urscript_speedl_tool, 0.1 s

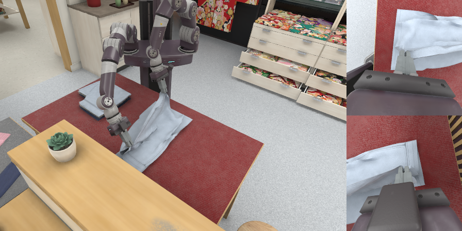R -165 825 746, 48 80 -36, -61 0 -79, 4. L -13 753 1093, 31 92 -23, -61 1 -79, 3. Base. Camera 907, 3 65 76, 100 -5 0

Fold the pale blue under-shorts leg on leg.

speedl(in_tool([-0.025, 0.006, 0.027, 0.01, 0.11, 0.00]), a=5) # right
rq_move(240) # right
speedl(in_tool([-0.081, 0.003, 0.062, 0.00, 0.16, 0.00]), a=5) # left
rq_move(241) # left
set_base([0.000, 0.000, 0.00])
